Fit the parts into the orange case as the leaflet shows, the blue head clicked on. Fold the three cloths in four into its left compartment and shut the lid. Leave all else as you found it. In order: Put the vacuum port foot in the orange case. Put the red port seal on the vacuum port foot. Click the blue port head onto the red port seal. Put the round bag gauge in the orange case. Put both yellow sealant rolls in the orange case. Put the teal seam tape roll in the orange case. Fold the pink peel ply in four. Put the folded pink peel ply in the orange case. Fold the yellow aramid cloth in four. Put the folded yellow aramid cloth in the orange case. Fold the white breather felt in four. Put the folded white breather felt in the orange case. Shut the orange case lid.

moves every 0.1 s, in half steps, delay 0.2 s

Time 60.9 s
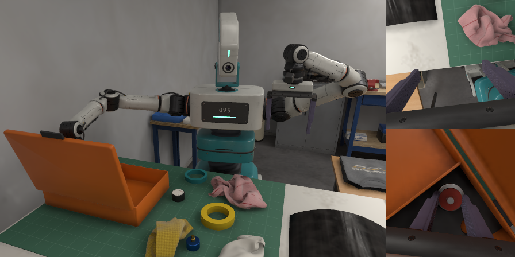C520 R394652478504600492410500457045e405577557 L584590489500600500405500532126e649552512

R500508500
R500508500
R500500500
hold
hold
hold
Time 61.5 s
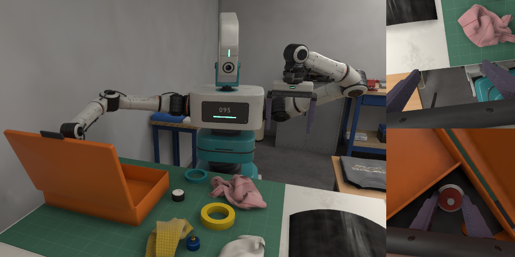C520 R394653478504600492410500457045e405578557 L584590489500600500405500532126e649552512

hold
hold
R500500500500500500510
R500500500500500500506
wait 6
R500488500
R500474500
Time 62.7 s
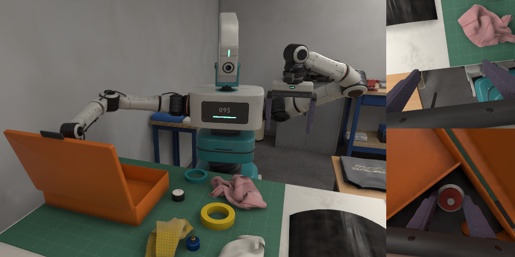C520 R394653478504600492410500457051e405578557 L584590489500600500405500532126e649552512

R499458502
R499450504
R499448508
R502452513
R502462513
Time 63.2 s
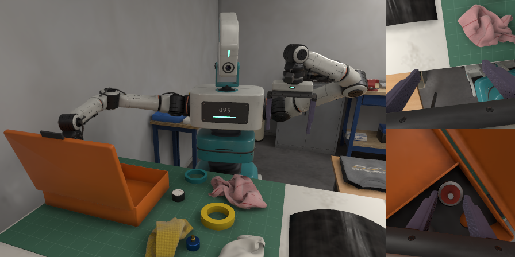C520 R394643479504600492410500457051e405575558 L584590489500600500405500532126e649552512

R503474510
R501486504
hold
R500500500
hold
